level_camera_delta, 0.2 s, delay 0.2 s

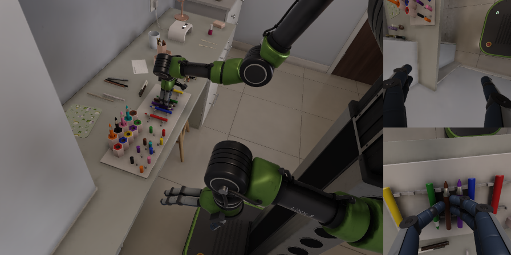R -35 754 818, -5 100 -5, -32 -7 -95, 7, tips 0 -12 144, 12 13 146, -12 12 146. L 61 579 234, -45 88 15, 84 47 -27, 126, tips 0 75 145, 12 -74 147, -12 -74 147. Base. Camera 785, 8 75 66, 99 -11 0

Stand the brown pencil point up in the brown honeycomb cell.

R502506499500500500496t500502499i500499499m500497499 L500500501500500500500
